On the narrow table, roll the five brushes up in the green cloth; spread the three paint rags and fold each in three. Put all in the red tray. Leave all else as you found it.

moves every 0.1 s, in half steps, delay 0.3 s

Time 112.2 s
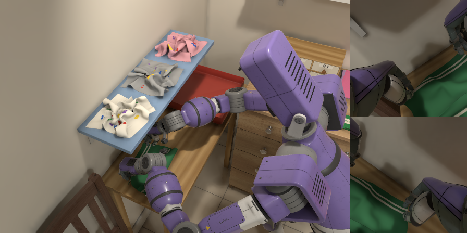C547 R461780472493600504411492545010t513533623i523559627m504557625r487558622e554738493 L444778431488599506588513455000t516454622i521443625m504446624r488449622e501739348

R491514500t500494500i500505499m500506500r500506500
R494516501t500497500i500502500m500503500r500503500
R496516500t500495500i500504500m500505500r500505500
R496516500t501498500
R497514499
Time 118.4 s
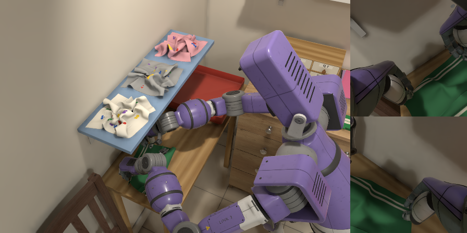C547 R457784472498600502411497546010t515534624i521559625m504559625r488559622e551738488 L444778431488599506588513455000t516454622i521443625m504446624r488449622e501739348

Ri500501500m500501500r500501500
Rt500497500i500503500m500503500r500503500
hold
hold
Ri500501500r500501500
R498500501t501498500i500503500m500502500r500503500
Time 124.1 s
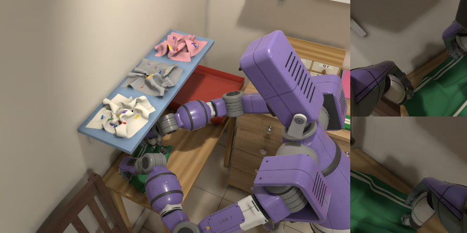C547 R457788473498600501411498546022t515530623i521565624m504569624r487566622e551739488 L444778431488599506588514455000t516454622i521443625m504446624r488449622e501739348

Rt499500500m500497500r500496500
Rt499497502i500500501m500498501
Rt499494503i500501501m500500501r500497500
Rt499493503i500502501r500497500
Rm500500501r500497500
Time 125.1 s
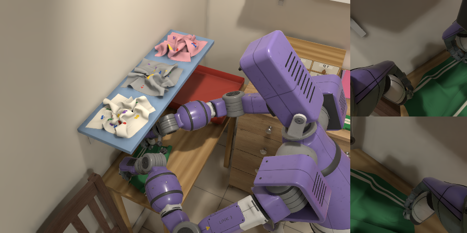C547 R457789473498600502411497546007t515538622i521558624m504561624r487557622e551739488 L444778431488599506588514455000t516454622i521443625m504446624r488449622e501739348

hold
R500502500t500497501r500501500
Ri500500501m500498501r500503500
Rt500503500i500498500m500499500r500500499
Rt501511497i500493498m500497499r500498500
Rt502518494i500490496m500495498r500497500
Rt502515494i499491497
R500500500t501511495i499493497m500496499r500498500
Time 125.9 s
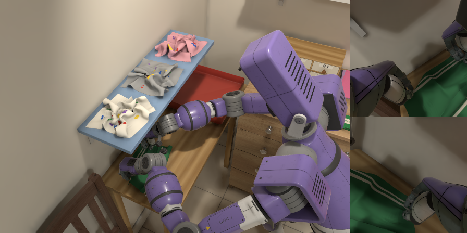C547 R457788473498600502411497546009t515536623i521559625m504560625r487558622e551739488 L444778431488599506588514455000t516454622i521443625m504446624r488449622e501739348

Ri499492497
Rt502510496
Ri500491497m500498500r500499500
Rr500499500
Rt503511495r500498500
Ri499490496m501498499
hold
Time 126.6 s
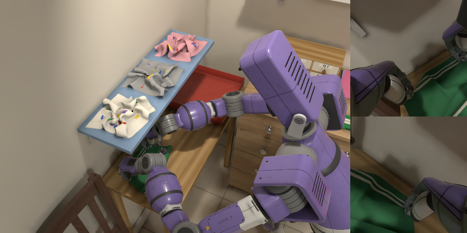C547 R457789473498600502411497546000t515547621i520555624m504555623r487554622e551739488 L444778431488599506588513455000t516454622i521443625m504446624r488449622e501739348

hold
R504490498502500504500m500498499 L502498499
R508478498504500507500 L503498496499500498500
R511474499505500509500 L506498495498500496500
R513474498505500509500 L508496494498500496500
R521474492505500509500 L518492491500500500500
R530474489505500509500t500495504i500498501m500499502r500495500 L526488485503500505500
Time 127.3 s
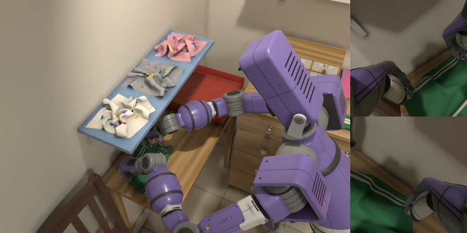C547 R458786473495600503411494545000t515547621i521555624m504554623r487552622e552739490 L444778431488599506588513455000t516454622i521443625m504446624r488449622e501738347

R536474486504500507500 L535488480504500507500
R536478486504500507500t500498502i500496500m500497501r500500499 L537490479504500507500
R536486486504500507500t501504498i500496498m500498499r500503500 L535494480504500507500
R533494486504500507500t502513495i499491497m500496498r500503500e517506516 L530496485504500507500
R518500491t501508497i500495498m500498499 L518500491
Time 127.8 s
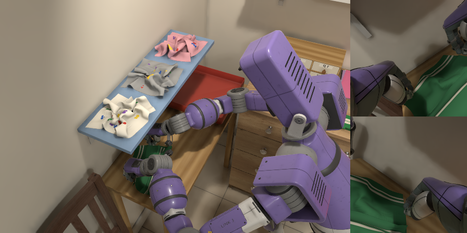C547 R464779471487599507412485545000t515543624i521554626m504553625r487548622e557741496 L450775428486599507588515455000t516454622i521443625m504446624r488449622e503738342

Rt501503499i500497499m500499500
hold
R500500500500500500500 L500500500
hold
hold
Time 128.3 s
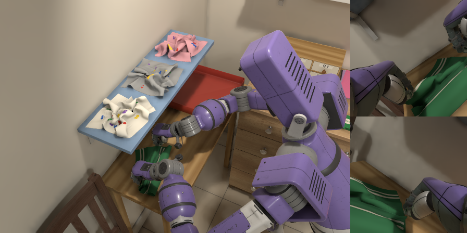C547 R470777468482598509413479545000t514544624i521553625m504552625r487551621e561742499 L456774424482598509587520456000t516454622i521443625m504446624r488449622e506739336

hold
R491502500498490496500
R483502497499480494500t501502500i500498500m500501500r500501500
R480502496499478494500t501495500i500503500m500505500r500506500
R479502495498478492500i500502500m500503500r500504500
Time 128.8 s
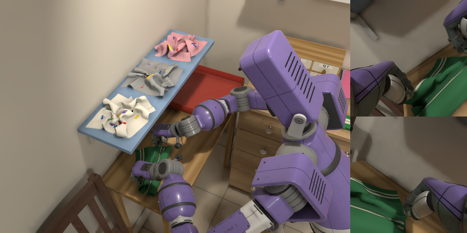C547 R470777468482598509413479545000t515543624i521553625m504551625r487551621e561742499 L456774424482598509587520455000t516454622i521443625m504446624r488449622e506738336

R478502496498478492500t500491500i500507499m500508500r500509500
R476502496498476492500t500496501i500503500m500503500r500503500
R478504496499476494500t500493500i500507500m500507500r500507500
R476504496499478494500t500497500i500503500m500503500r500503500
R478506496498478492500t500492500i500508500m500508500r500508500
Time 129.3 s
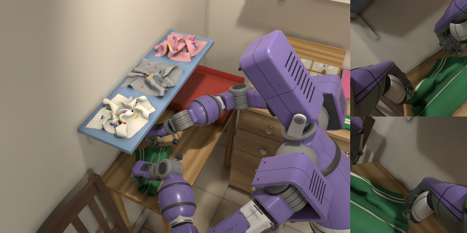C547 R465778467488599505404487525007t515536624i521557625m504558625r487559621e559739499 L456774424482598509587520456000t516454622i521443625m504446624r488449622e506738336

R475504495498478492500t500497500i500502500m500502500r500502500
R474504493499478494500t500493500i500507500m500506500r500506500
R475506495499478494500t500497500i500502500m500502500r500502500
R473506496499476494500t500493500i500507500m500507500r500507500
R473510496499478494500
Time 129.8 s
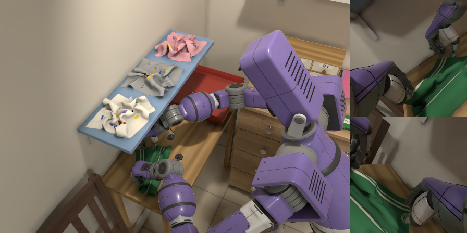C547 R458779466495600501400495503021t515529624i521565625m504565625r487565621e554735496 L456774424482598509587520455000t516454622i521443625m504446624r488449622e506738336

R470524495500488496500
R470536493499496498500
R479534495
R493522499
R500514500
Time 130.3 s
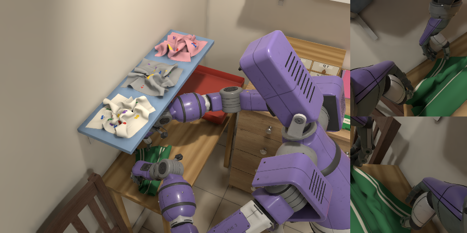C547 R451784464500600500401500486036t515522624i521572625m504572625r487573621e547732487 L456774424482598509587520455000t516454622i521443625m504446624r488449622e506738336

R501510502
R500506500
hold
hold
R503504501t500502500i500498500m500498500r500498500
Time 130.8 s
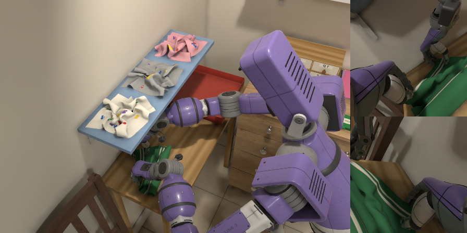C547 R449788464500600500401500486036t515521624i521572625m504572625r487573621e545733482 L456774424482598509587520455000t516454622i521443625m504446624r488449622e506738336

R504504500t500504500m500499500r500494500
R505504502t500502500m500498500r500498500
R505504502t501503500i499499500m500499500r500496500
R505504502t501511498i499494499m500497499r500497500
R505504502t502518496i499489498m500495499r500496500
Rt502519494i500489497m500494498
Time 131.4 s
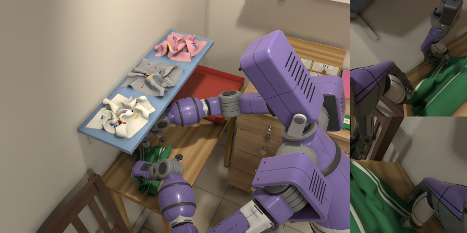C547 R450788464500600500401500486032t515524624i521570625m504571625r487569622e546733483 L456774424482598509587520455000t516454622i521443625m504446624r488449622e506739336

R504502500t501513496i500492498m500494499r500497500
R504500500t500507498i500495499m500495499r500496500
R505498502i500496500m500496500
Rt500504499i500495499m500496500r500496500
Rt500506498i500494498m500497500r500497500
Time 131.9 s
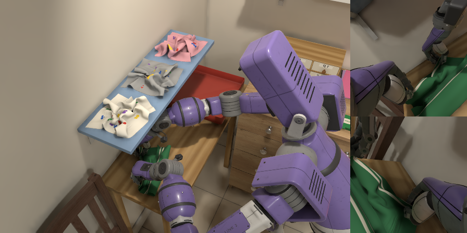C547 R451789464500600500401500486002t517544619i521559623m504563623r487564622e547734484 L456774424482598509587520455000t516454622i521443625m504446624r488449622e506739336

Rt500506499m500497500r500496500
Rt500503500i500495499m500499500
Rt500499501i500496500m500500501r500498500
Rt500497501i500497500r500498500
Rt499496502i500498500r500498500
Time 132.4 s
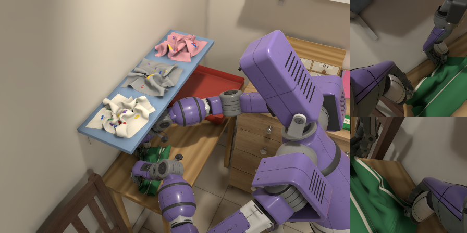C547 R451789464500600500401500486000t516545620i521558624m504558623r487558622e548734485 L456774424482598509587520455000t516454622i521443625m504446624r488449622e506738336

Rt499496502i500499500
Rt500496502i500501501r500499500
Rt500497501m500500501r500499500
Rr500498500
R500502500
Rt500498501
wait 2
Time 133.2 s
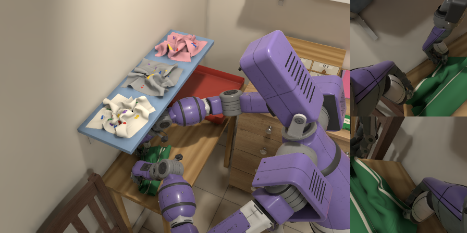C547 R451788464500600500401500486005t515538623i521557625m504558625r487553622e548734485 L456774424482598509587520455000t516454622i521443625m504446624r488449622e506738336

Rr500501500
R503502501t500499501i500499500m500498500r500504500
R504502500t500504499i500497499m500498499r500499500
R504504500t501513495i499492497m500496498e502496508
R503502501t502519492i499489496m500494498
R501502502
Rm500497499r500499500
Ri500489496
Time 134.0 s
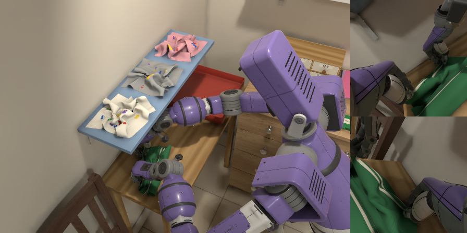C547 R452788464500600500401500486001t515540623i521556625m504557625r487554622e548734486 L456774424482598509587520455000t516454622i521443625m504446624r488449622e506739336

Rr500499500
hold
R502502499
hold
Rm500497499
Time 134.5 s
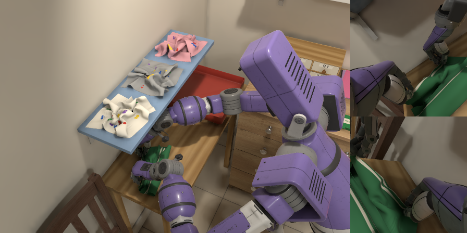C547 R452788464500600500401500486000t515543623i522555625m504554624r487552622e548734487 L456774424482598509587520455000t516454622i521443625m504446624r488449622e506739336

R500502500
R500500500
R504492503501504502500 L496500502
R508480507500510504500 L493500504
R511474508500512504500 L493500504
R512474510500512504500 L495500503
R518476509501516506500
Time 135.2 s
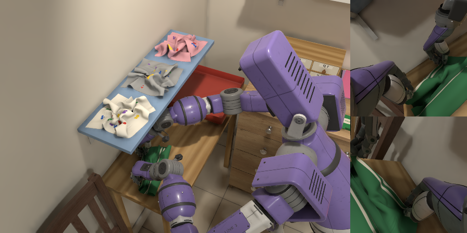C547 R452788464500600500401500487000t515543623i522556625m504553624r487551622e549734488 L456774424482598509587520455000t516454622i521443625m504446624r488449622e506739336

R526478507499520507500
R531480509500520509500 L499500498
R534480510500522509500
R537482506499522507500
R537484506501522506500
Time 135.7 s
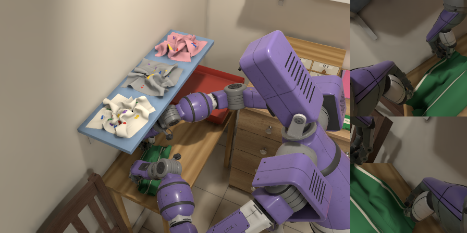C547 R456782467494600501400494500000t515543623i522556625m504553624r487551622e554735496 L455774425482598509587520455000t516454622i521443625m504446624r488449622e506739337

R523490506502514504500
R508498503501504502500
R501500502
R500500500
Li499512495
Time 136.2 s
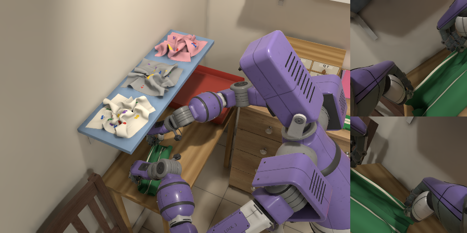C547 R466777469487599503403486521000t515543622i522556625m504553624r487551622e561738502 L455774425482598509587520455000t516454622i521443625m504446624r488449622e506739337

R502500499 L501500497501500502500
R513496494502504504500 L510498493502498504500
R528492488502506508500 L522496487502496504500
R535492485503508510500e520510512 L528496484503494505500
R535494485503508510500e516508510 L528498484503494505500
R532494484503508510500 L526498485503494505500
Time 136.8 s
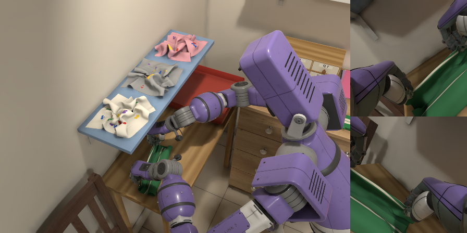C547 R466776469486599503403485521000t515543622i522556625m504553624r487551622e562739502 L455774424481598509587521456000t516454622i520443625m504446624r488449622e506739336

R532496484503506510500 L524500486503494505500
R532502484503506510500 L526504485503494505500
R532508484503504510500 L528508484502496508500
R530512485503502510500 L526512485502496508500
R530514485503502510500 L526516485504496507500
